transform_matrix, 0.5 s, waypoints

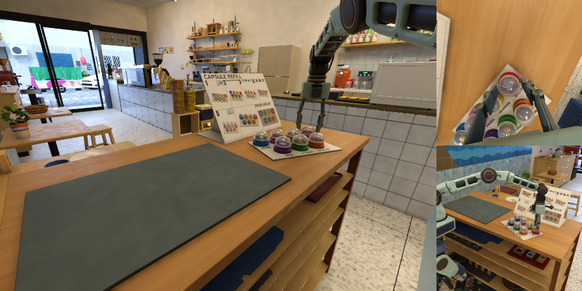R 477 -518 55, 0 -1 -100, -84 -53 0, 61. Base. Camera 135 304 272, 69 -63 -35, -67 -74 1
matrix: 0.535 -0.845 0.000 0.477 -0.845 -0.535 -0.007 -0.518 0.006 0.004 -1.000 0.055; gripper: 0.061
base: 0.000 0.000 0.000

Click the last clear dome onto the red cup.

matrix: 0.535 -0.845 -0.002 0.467 -0.845 -0.535 -0.006 -0.507 0.004 0.005 -1.000 0.112; gripper: 0.090
